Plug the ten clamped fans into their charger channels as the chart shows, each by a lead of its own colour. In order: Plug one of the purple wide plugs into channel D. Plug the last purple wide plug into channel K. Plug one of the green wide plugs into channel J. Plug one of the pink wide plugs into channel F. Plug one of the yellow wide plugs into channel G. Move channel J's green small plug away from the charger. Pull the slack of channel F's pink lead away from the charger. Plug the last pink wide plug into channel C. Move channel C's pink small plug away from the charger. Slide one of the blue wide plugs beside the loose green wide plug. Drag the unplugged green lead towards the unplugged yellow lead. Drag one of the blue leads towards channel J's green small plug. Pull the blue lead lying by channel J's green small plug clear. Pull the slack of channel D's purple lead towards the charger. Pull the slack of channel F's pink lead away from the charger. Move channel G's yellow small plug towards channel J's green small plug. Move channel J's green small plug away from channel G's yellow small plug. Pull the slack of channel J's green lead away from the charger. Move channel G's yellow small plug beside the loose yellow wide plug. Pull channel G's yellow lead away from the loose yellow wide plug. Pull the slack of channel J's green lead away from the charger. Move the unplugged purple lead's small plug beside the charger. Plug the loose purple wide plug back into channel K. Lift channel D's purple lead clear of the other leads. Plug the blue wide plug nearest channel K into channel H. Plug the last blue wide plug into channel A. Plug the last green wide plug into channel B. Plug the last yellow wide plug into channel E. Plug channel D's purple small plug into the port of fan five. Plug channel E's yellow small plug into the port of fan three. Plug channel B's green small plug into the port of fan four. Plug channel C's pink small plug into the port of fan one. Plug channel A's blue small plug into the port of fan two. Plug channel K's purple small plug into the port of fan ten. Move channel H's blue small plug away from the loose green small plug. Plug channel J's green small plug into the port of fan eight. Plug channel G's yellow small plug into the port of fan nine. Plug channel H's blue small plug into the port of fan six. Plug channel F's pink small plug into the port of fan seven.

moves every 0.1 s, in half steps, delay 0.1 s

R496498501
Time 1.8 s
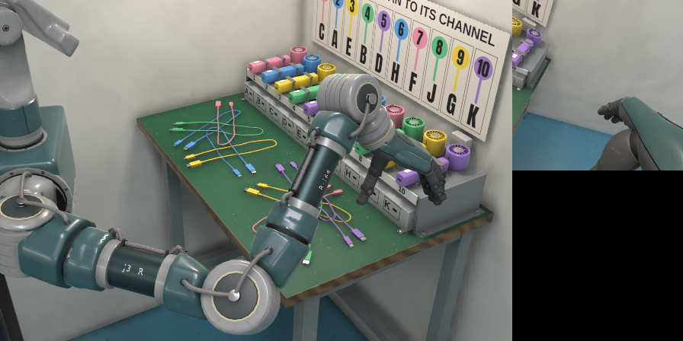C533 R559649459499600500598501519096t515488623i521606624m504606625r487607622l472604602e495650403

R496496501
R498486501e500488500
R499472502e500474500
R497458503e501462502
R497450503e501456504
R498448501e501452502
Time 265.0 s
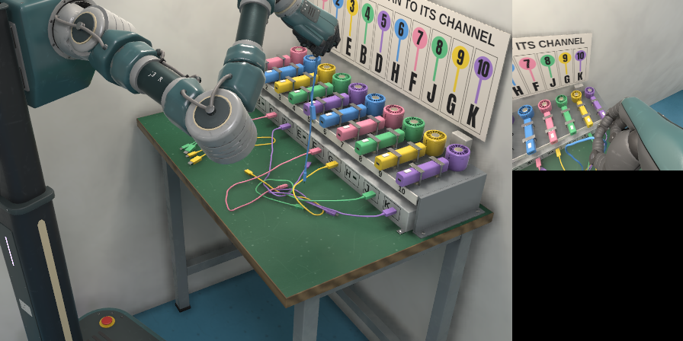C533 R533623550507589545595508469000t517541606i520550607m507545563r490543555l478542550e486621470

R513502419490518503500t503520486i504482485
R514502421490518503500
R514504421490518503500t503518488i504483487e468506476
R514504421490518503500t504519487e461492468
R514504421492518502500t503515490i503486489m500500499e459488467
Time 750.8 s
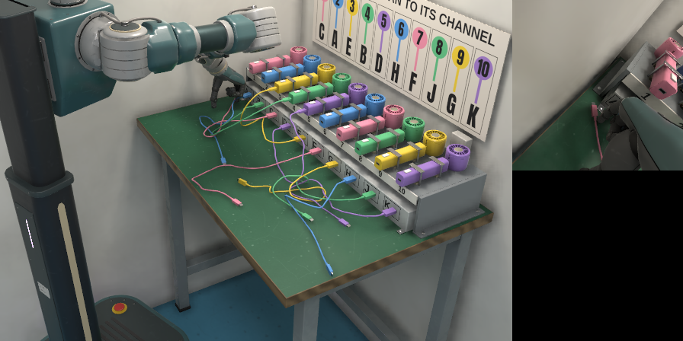C533 R478717678488599500577510563050t515502624i515591626m506544574r490541566l479539559e501629597

R469502495506502505500
R465500496508502506500
R465500496511502507500
R467500495511500509500
R467500495511502509500
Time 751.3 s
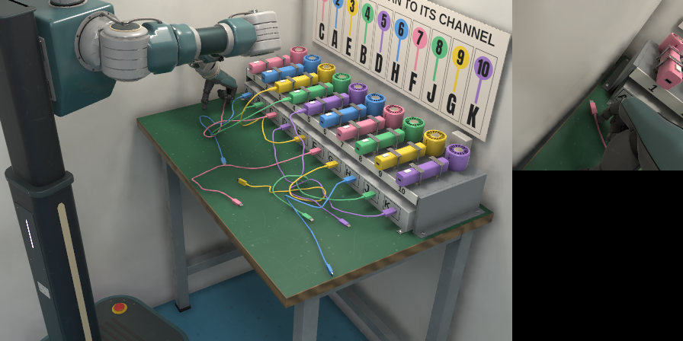C533 R470718677483598507577509563050t515502624i515591626m506544574r490541566l479539559e501631596

R472496496511502509500
R486488502511502509500
R502476506509502510500
R514468512509506510500
R517466516509508508500
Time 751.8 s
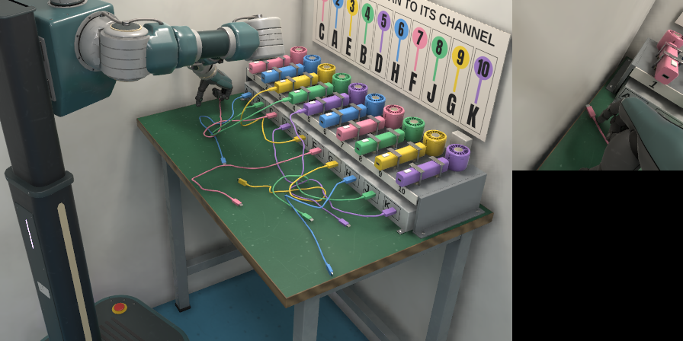C533 R466716677475596515577510563050t515502624i515591626m506544574r490541566l479539559e503633593

R510476512507506504500
hold
hold
hold
hold
R499502502506510505500t500501499i500499499
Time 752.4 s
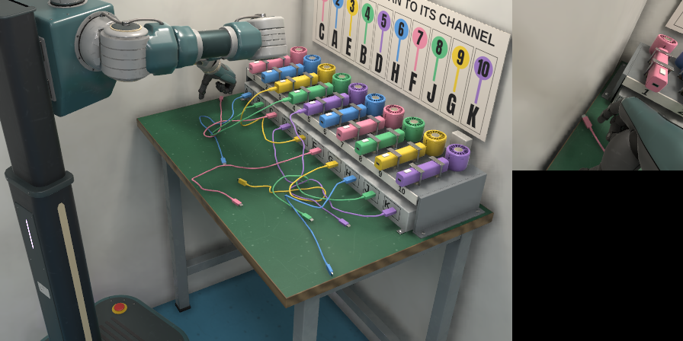C533 R469711680473594521579510560050t515502624i515591626m506544574r490541566l479539559e505632591

R500502506513520509500t500506494i500494491
R500504508517526509500t500511486i500489483
R501504510517528507500t501511484i501489484
R501508510514530506500t501510488i501490491
R501510510512528505500t501511495i501490498
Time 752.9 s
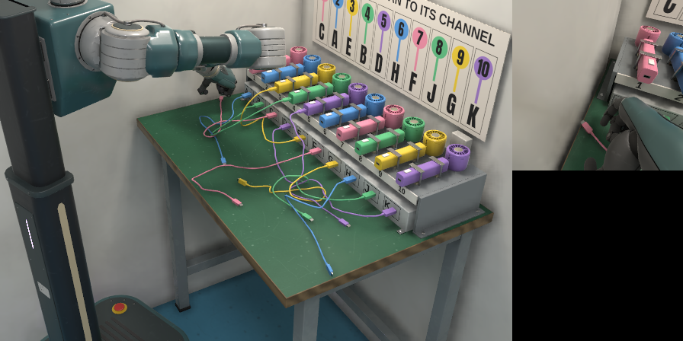C533 R469711682472589535588509547033t516514612i516579610m506544574r490541566l479539559e505637589

R500514508507526502500t501510498i501489499
R502514508506526500500t501509500i501495500
R505512509504526499500t500501500i500498499
R502514508504526501500t500502498i501493497m500500498r500500498l500500499
R503514510504526501500t499497500i500498500m500500501r500499500l500499500
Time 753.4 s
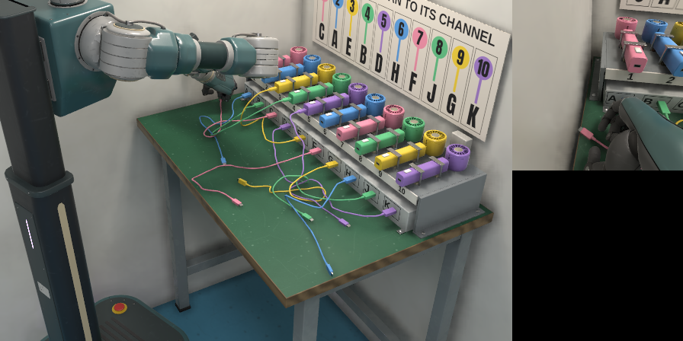C533 R471715685481586547597509524014t517526607i517567607m506544574r490541566l479539559e501644592

R502514508504524501500t500502500m500500501
R501508504502516499500t501506499i501496499m500500499r500500499l500500499
R498502501t501501500i500501500m499500500r500500501l500501500
Rt501500500m500500501r500500501l500500501
Rt500499501m500500501
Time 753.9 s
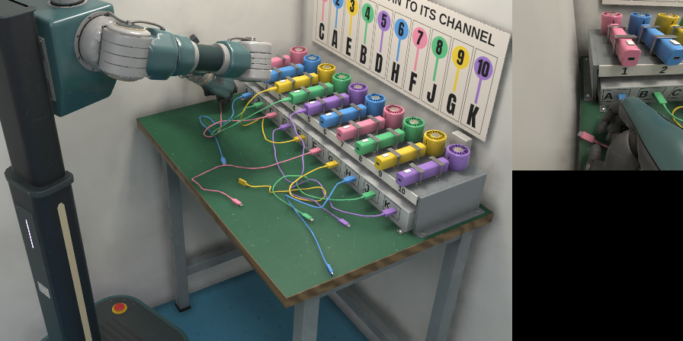C533 R472717687487585552599509510010t518529606i518563607m506544573r490540566l478539559e497648595

R498502501
R501514504
R502528506501502498500
R501530504
R499522502
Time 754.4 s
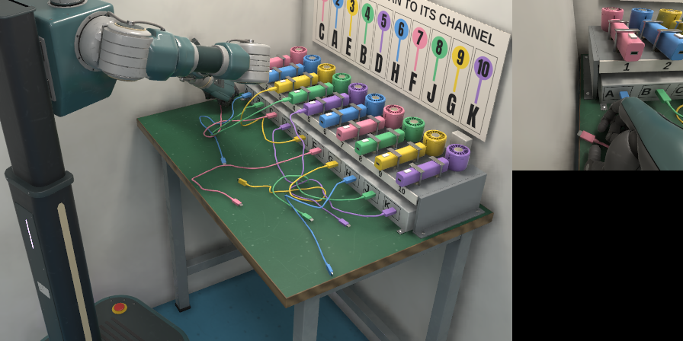C533 R473721687488585552599508509011t518529607i518565607m506544574r490540566l478539560e496650596

R498514501
R498512499
Ri500500501
hold
hold
R496506499496496501500i499501501
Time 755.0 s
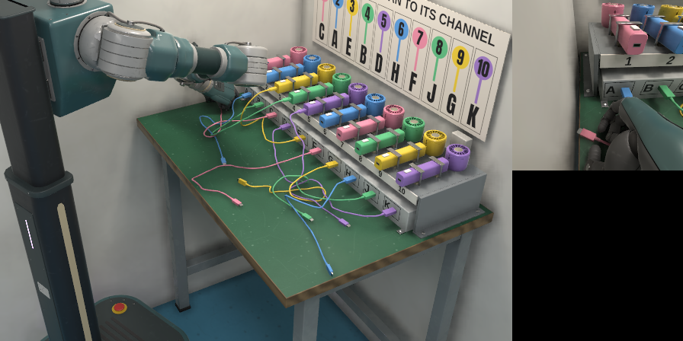C533 R473723688489585552599507509011t518529607i518565607m506544574r490540566l478539560e495651596

R495504497492494500500r500501500
R495504497489492499500i499501502
R495506497489492499500
hold
R495508497496498501500
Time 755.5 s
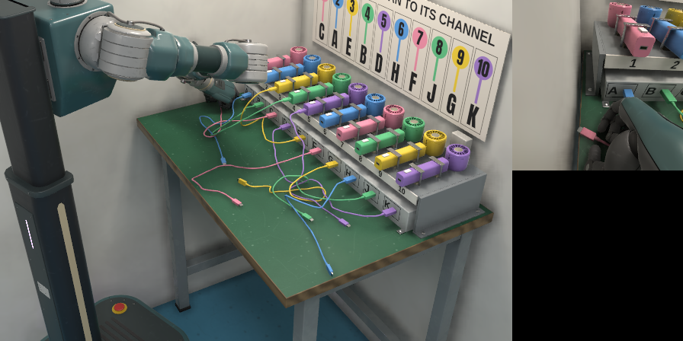C533 R473723687488588547599507514011t518529607i518565607m506544574r490541566l478539560e495650597

hold
hold
Rt500503500i500498501
Rt500505500i500496501
Ri500495501
hold
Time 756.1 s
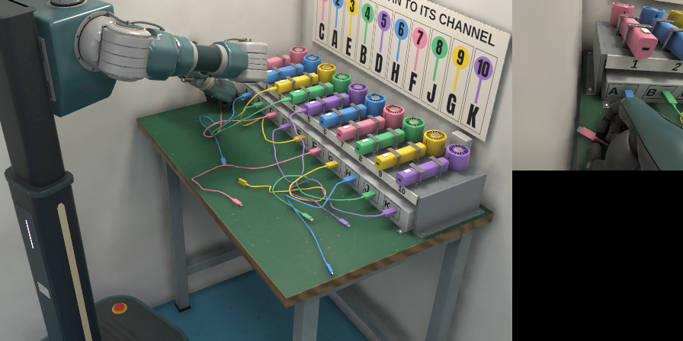C533 R473723687487588545599507514006t518532607i518563607m506544574r490541566l478539560e495649597

Ri501495501
Rt500501500
Rt500502500i500496501
Rt500503500i500496501
Rt500503500i500496501
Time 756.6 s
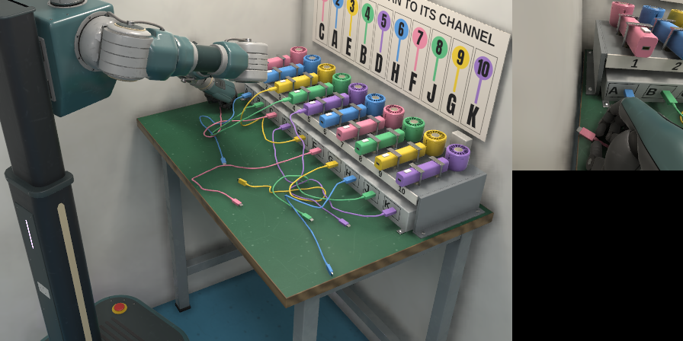C533 R473723687487588545599507514000t518535607i519557607m506544574r490541566l478539560e495649597

Rt500499499i499500500
Rt501507495i501492496m500500499r500500498l501501498
Rt502515490i503486491m500500497r500500497l501500497
R495504497t503521487i504482488r500500497l501500497
R495498497m500500497r500500497l501500497
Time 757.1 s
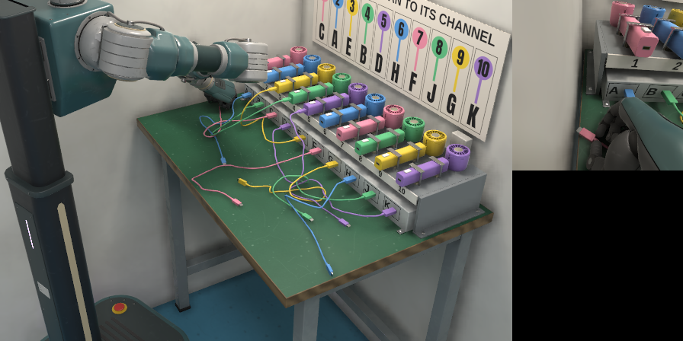C533 R473723687487588545599507514000t518535606i519556607m506544572r490541564l479539558e495649597

R496488499t502517489i503485490m500500497r500500497
R498478501t502516490i503485491m500500497r500500497l500500498
R497472497500502500500t501512493i502488494m500500497r500500497l500500498
R493460485498508501500t500509495i501492496m500500497l500500498
R487446472497518503500i501492496m500500497r500501497l500501498
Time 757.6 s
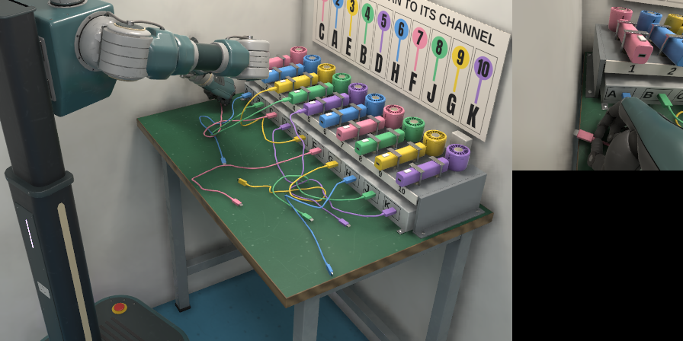C533 R472720687487588545599508513000t518538606i519552607m506544567r490540560l479539554e496648597

R483436465495524506500t501511494i502491494m500500497l500501498
R485432463494530506500t501513493i502489493m500500497r500501498
R493426462494540506500t502515491i503487491m500501498r500501499l500501499
R497422463492552507500t502517490i503485490
R504426465492558507500t503519488i504483488r499501499l500501499e490472522
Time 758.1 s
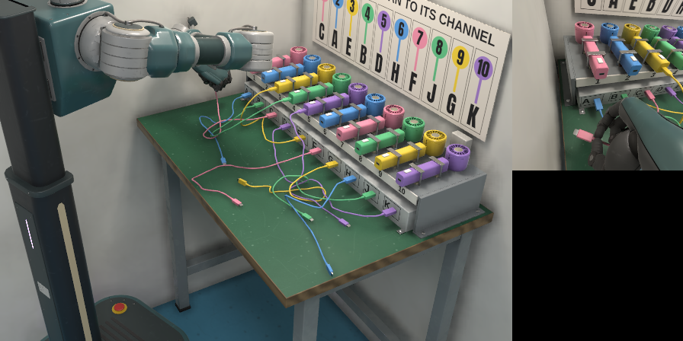C533 R471704679493590544599512491000t518539606i520553608m507544563r490541557l478540552e498642597

R510434470494560506500t503521486i504481486r499501499e489454526
R522460483495560504500t503521485e486448529
R534484496495558504500i505480485e483452528
R544504506495554504500t503520486i504482486e478464530
R543508510496548501500t503517489i504484489m500501499r500501499e480468523
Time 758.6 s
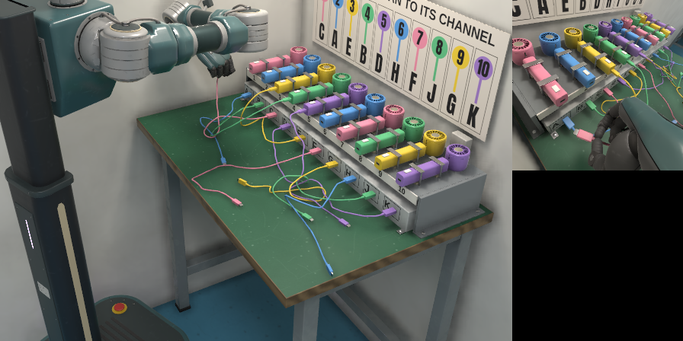C533 R477692673512592538578515439000t517539607i519553609m507545563r490542556l478542551e495631603

R527506506498530501500t502513492i503488492l500501499e484480517
R507500502500512500500t501511493i502489493
hold
Rl501500501
hold
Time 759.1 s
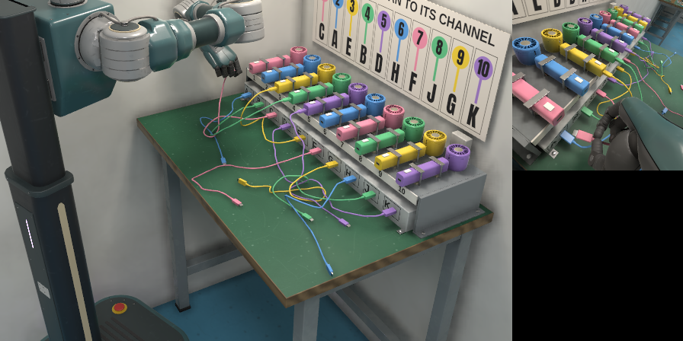C533 R482693674518592534565515426000t517539607i520553609m507546562r490543555l478542550e492627606

R500500500
R507500504500506508500
R514502506501512518500
R519502509503516522500
R519502509502514520500
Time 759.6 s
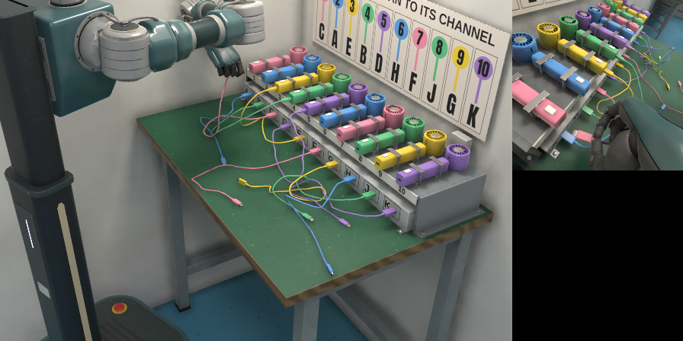C533 R484694675512593534560520422000t517539607i520553609m507546562r490543555l478542551e493628606

R518500511502508512500
R516498510500504506500
R508498506
hold
hold
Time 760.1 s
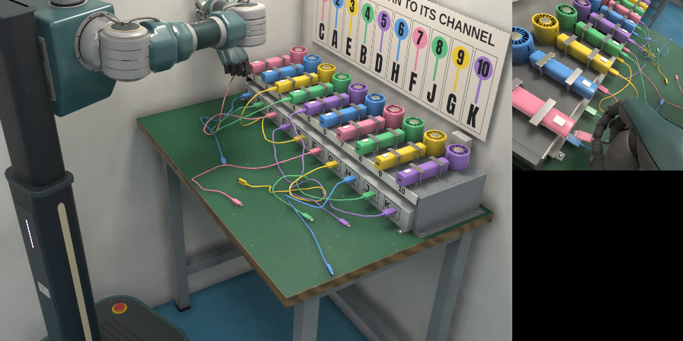C533 R488694677506594533553525419000t517539607i520553609m507546562r490543555l478542551e494629605

R500498500
hold
R502498501
R502498501
R503498503
R503498503
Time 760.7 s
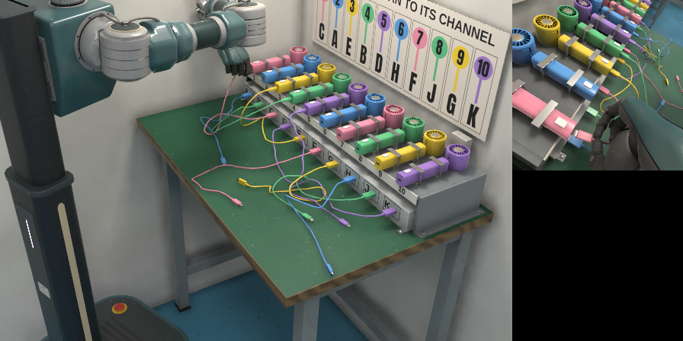C533 R489694677506594533553525419000t517539607i520553609m507546562r490543555l478542551e494628605

hold
Rt502513492i501487491m500499501
Rt503515491i502485490
Rt503517489i502484488
R500500500t504520487i504481485
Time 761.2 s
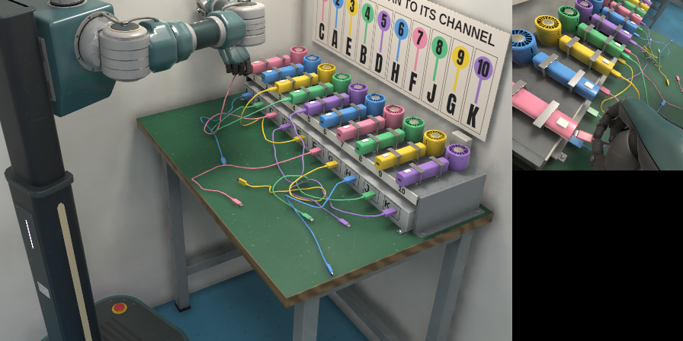C533 R490693678506594533553525419000t516539607i519553609m507545563r490543555l478542551e494628605

Rt505521485i505480483
R502500499
hold
R502500499
R502500501
hold
R502500501
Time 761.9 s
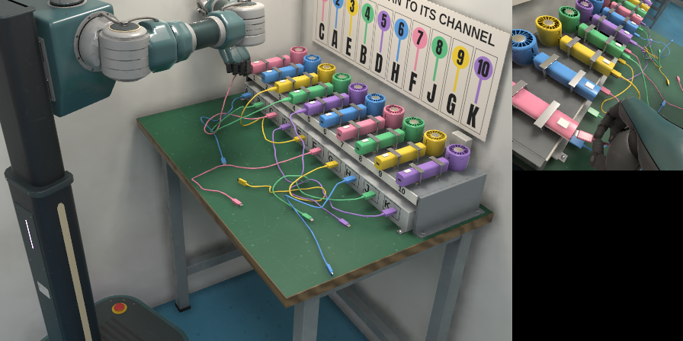C533 R490693678506594534554525419000t516539607i519553609m507545563r490543555l478542551e494628605

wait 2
R503500503
R501500504500504500500
R500500506
R500500506
R502500506501502498500
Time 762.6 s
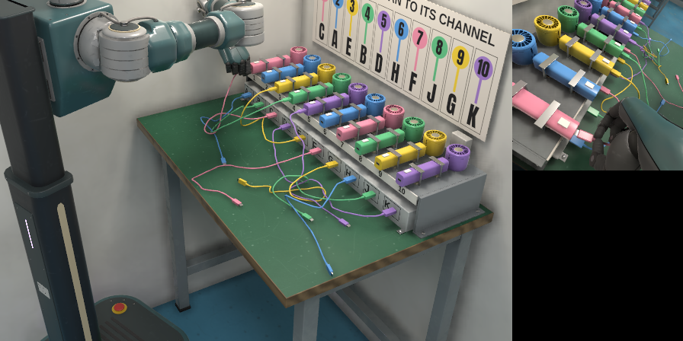C533 R490694678506594533552525419000t516539607i519553609m507545563r490543555l478542551e493629606

R504498505501504498500
R504498505
R506498505
R506498505500500500500
hold
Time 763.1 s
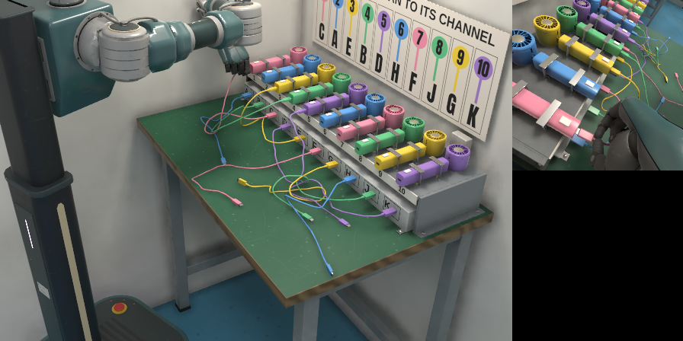C533 R489694679508594533551525418000t516539607i519553609m507545563r490543555l478542551e492629607

hold
R506500505
R508500506
R509500508
R511498507
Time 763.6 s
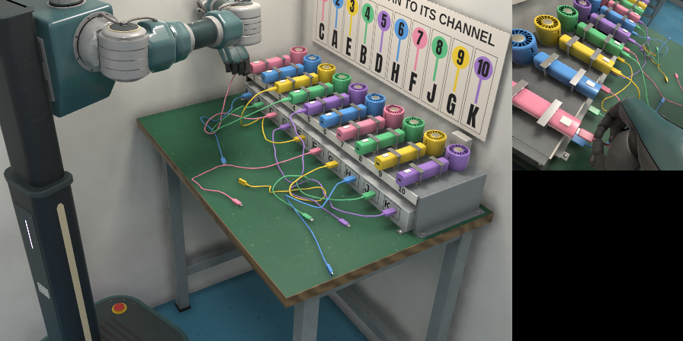C533 R490694679507594533551525418000t516539607i519553609m507545563r490543555l478542551e492629607

R511498507
R511498509
R506498506
hold
R505498503
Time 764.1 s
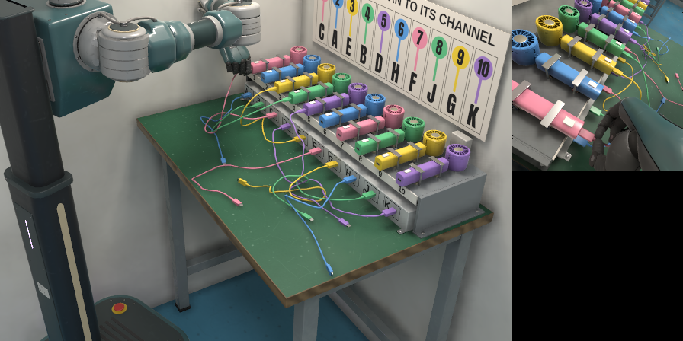C533 R490694680507594533551525418000t516539607i519553609m507545563r490543555l478542551e491629607

R502498501
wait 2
Rt504516490i504483487
R501498502t501506497i501494496
Rt500499500i500501500
Rt500498500
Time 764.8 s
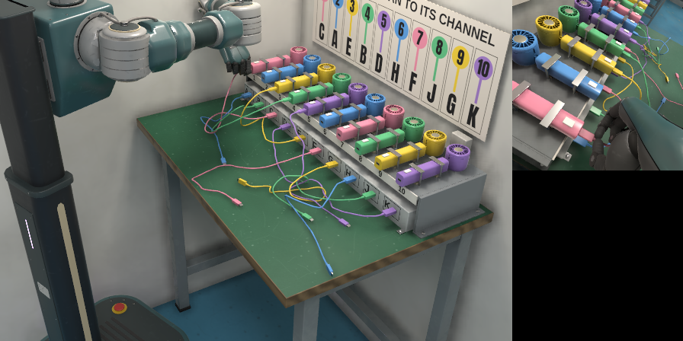C533 R490694680508594533551525418000t516539607i519553609m507545563r490543555l478542551e491629607

R500498500t500497500i500502500
Rt500497500i500503500
Rt500495500i499508500m500500502r500499501l500499501
Rt501490501i498514499m500499506r501497503l501498505
Rt501492501i498514499r500499505l500499503
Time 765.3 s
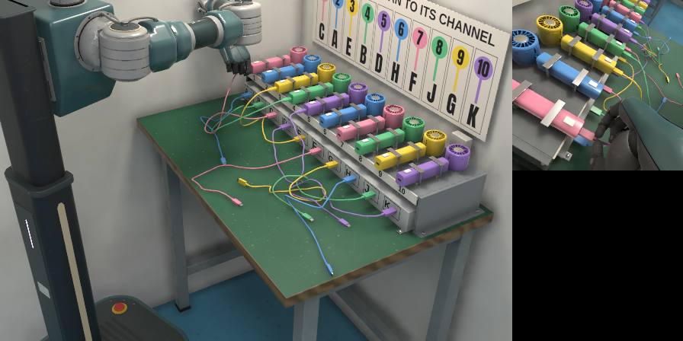C533 R490694680508594534551525418000t516535607i519557609m507545563r490543556l478542551e491629607

Rt501496500i499506499m500500506r500499504l501498505
Rt501500499i500499500m500500506r500499506l500499504
Rr500499505l500500503
R498496499r500500504l500500502
R497488497r500500502
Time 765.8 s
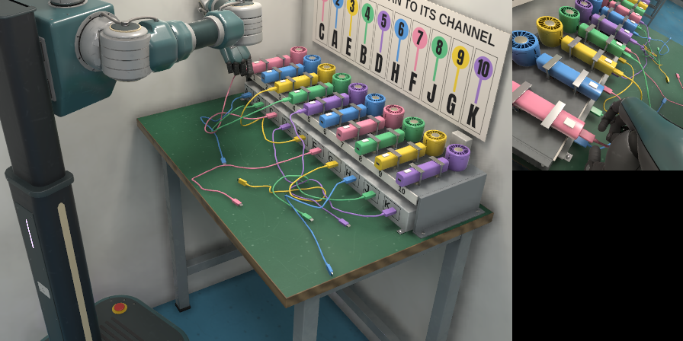C533 R491694680508594534551525418012t517528607i517567608m507544573r490540564l478540558e492629607

R494478494
R488468487l501500501
R482466482
R486476488
R491490497
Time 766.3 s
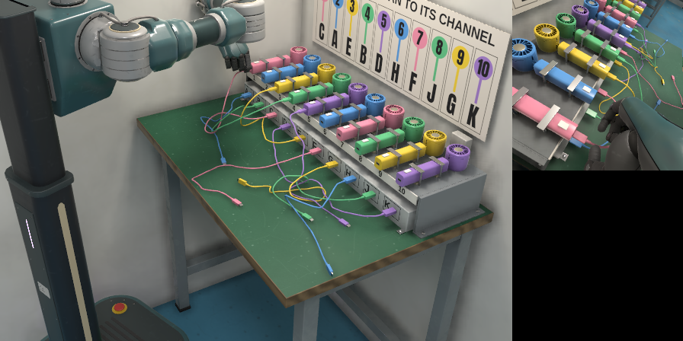C533 R489688678508594534551525418011t517529607i517566608m507544574r490540566l479540559e494626605

Rl500499500
hold
R498500492500504500500
R491498457498520501500e515480487
R485498417496538499500e531466472
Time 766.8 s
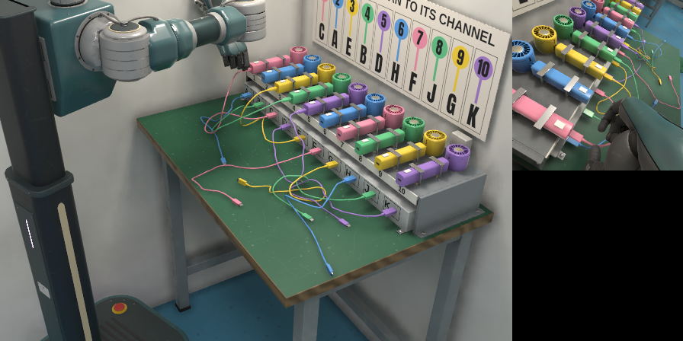C533 R488687677508594534550525417011t517529607i517566608m507544574r490540566l479539559e494625605

R482498393495548497500
R481500389494550500500
R481502389494550502500
R481500391494552502500
R481500389492552500500
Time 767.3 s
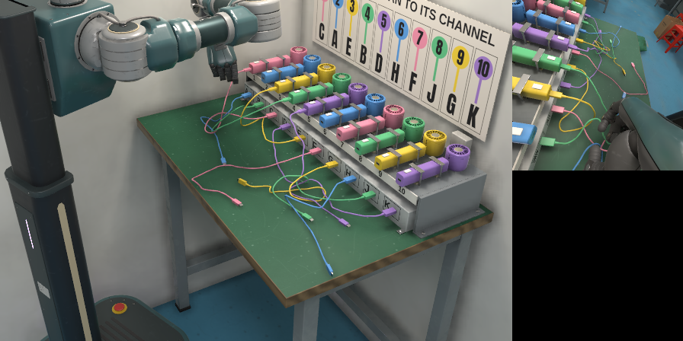C533 R485687652520595525516522404011t517529607i517566608m507544574r490540566l479539559e503622594

R481500391492552502500
R480500391494550502500
R481500391494550502500
R481500391493552504500
R483504396493554504500
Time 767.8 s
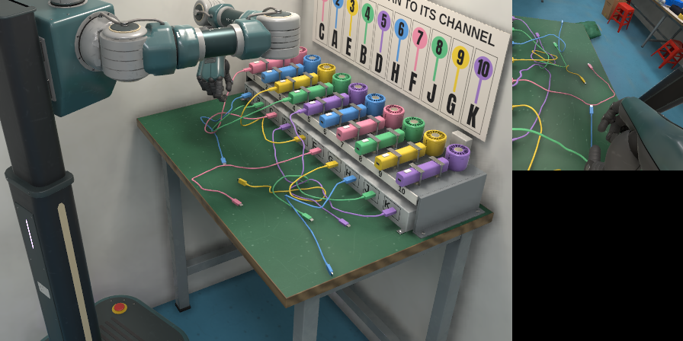C533 R481687624527596510473518405011t517529607i517566608m507544574r490540566l479539559e513625577

R486522419495558504500
R488540447495562506500
R492556475496564507500e509446474
R498566492496564507500e505434494
R503568503497566505500e503476489
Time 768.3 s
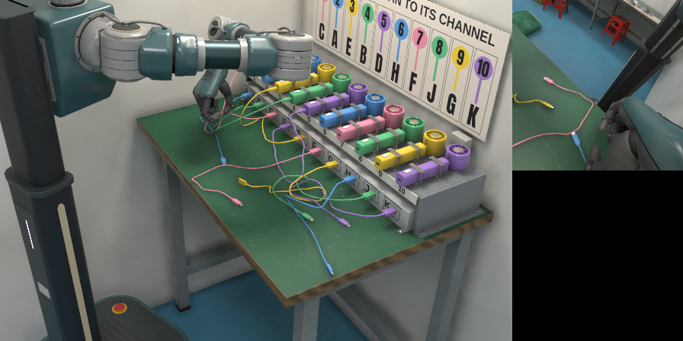C533 R478694605523597493429511430011t517529607i517566608m507544574r490540566l479539559e518626561

R500574500498564507500
R502578499500554506500
R499582498500542506500
R498556501501524502500
R496522501
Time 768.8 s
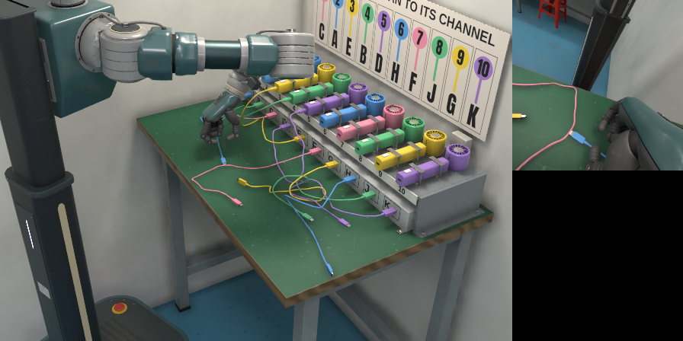C533 R478714605511598481404506473011t517529607i517566608m507544574r490540566l479539559e518629557

hold
hold
R500516494501502502500
R501530489499506504500
R501534489499506504500
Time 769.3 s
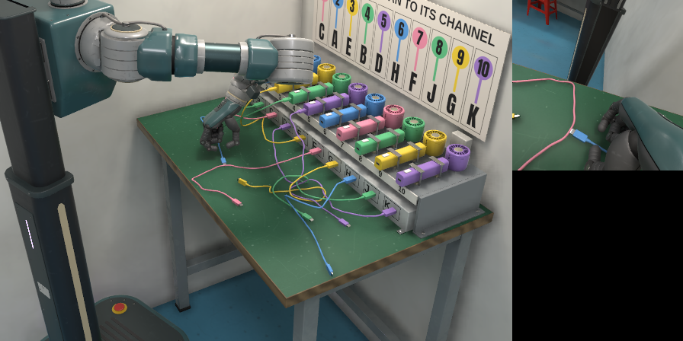C533 R478718605510598481403506477011t517529607i517566608m507544574r490540566l479539559e518631556

R499524496
R496516499
R496512501
hold
Ri500500501
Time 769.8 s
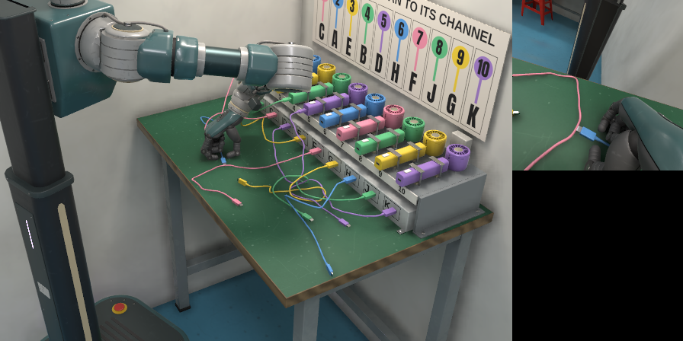C533 R478724603508598480402504480011t518529607i518565607m507544574r490540566l479539559e518635556

hold
hold
Rt500505500i500496501
hold
Ri500496501
Ri500496501
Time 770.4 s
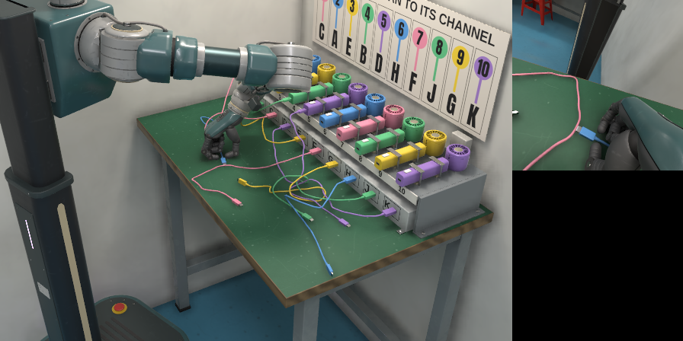C533 R478724604507598481402503480007t518532606i518563607m507544574r490540566l479539559e518635556

Ri500496501
Rt500501500
Rt500502500i501496501
Rt499503500i500496501
Ri500496501
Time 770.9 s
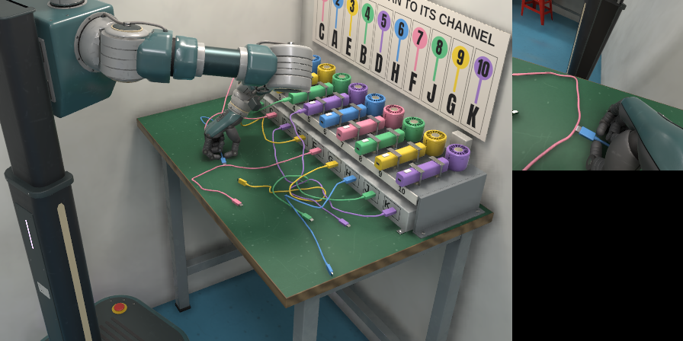C533 R478724604507598481402503480001t518535606i519558607m507544574r490540566l479539559e518635556

Rt500503500i500496501
Rt500498500i500496500
Rt501505497i501495497m500500499r500500499l500501499
Rt502514492i503488492m500500497r500500497l501500498
Rt502519489i503485490l501500497
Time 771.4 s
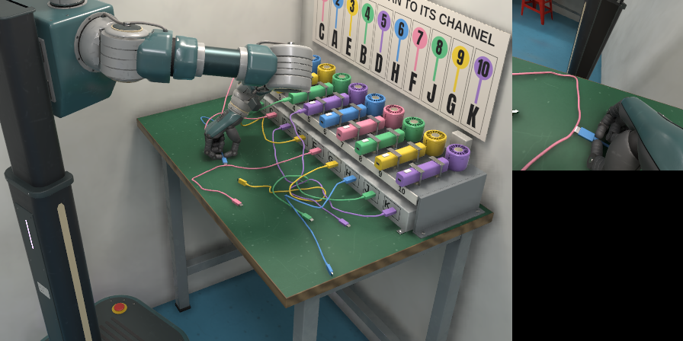C533 R479724604508598481402504480000t518537605i519553606m507544573r490540565l479539559e518635556

R498498499t502516491i503486492m500500497r500500497l501500497
R498492499t502517490i503485491m500500497r500500497
R498484499t502518489i503484489m500500497r500500497l500500498
R498476499t502515491i503486491m500500497r500500497l500500498
R482476497500502500500t501511494i502490494m500500497r500500497l500501498
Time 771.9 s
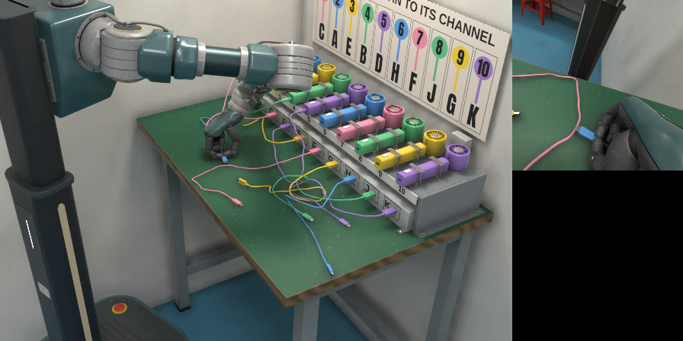C533 R479722604508598481402504480000t518539606i519552607m507544568r490540560l479539555e518634555

R456484492500508500500t501509495i502491495m500500497r500501497l500501498
R433486491m500500497l500501498
R421480495500500500500l500501498
R421468507502484501500m500501498r499501499e496486541
R427454522502466501500e489484568
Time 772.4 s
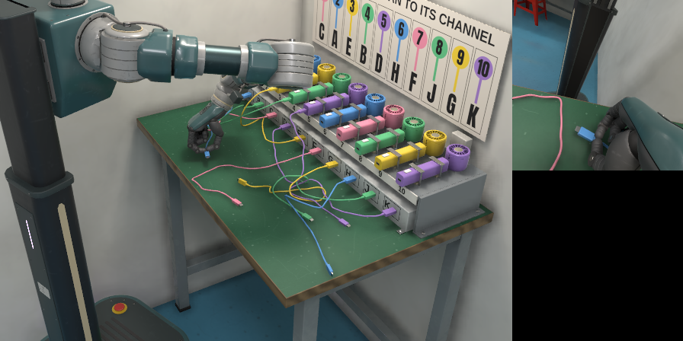C533 R465717602507598481402504482000t518538606i519552607m507544564r490541557l478541552e518633555

R440446537502452501500e482480587
R455442545501444502500r500502499l500501500
R470440547501442502500
R477442547501442502500
R483448549499442502500
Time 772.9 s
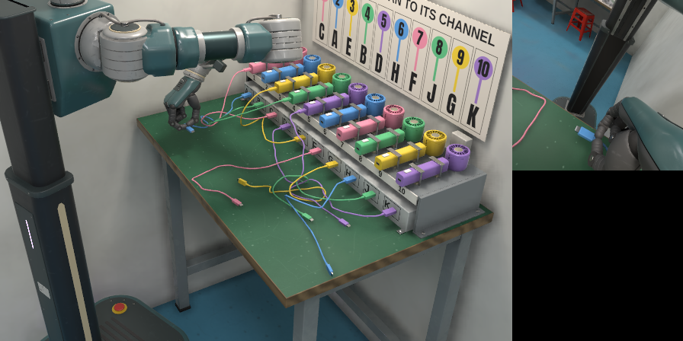C533 R454704611513598486416503445000t518538606i519552607m507545563r490543556l478542551e513627576

R495454552499440502500
R508462554501440502500
R518468553501442502500
R525472555501442502500
R528474556501440502500t501512493i502489493
